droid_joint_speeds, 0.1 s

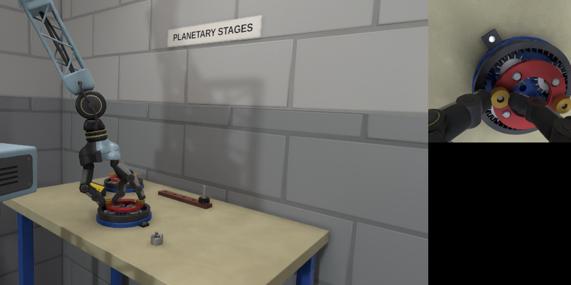R joints -41 39 -39 134 59 17 7, 537 9 64, 10 -15 -98, 57 -80 18, 17, tips 0 -21 175, 30 95 176, 0 19 178, -30 95 176. Torso joints 582. Base. Camera -239 -569 348, 94 31 -11, 32 -95 5

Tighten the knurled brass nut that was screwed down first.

[-0.22, 0.12, -0.24, -0.05, -0.02, 0.20, 0.48, 0.99, 0.000, 0.000, 0.000, 0.000, 0.000, 0.000, 0.000, 0.000, 0.000, 0.000, 0.000, 0.000, 0.000, 0.000, 0.000, 0.00]
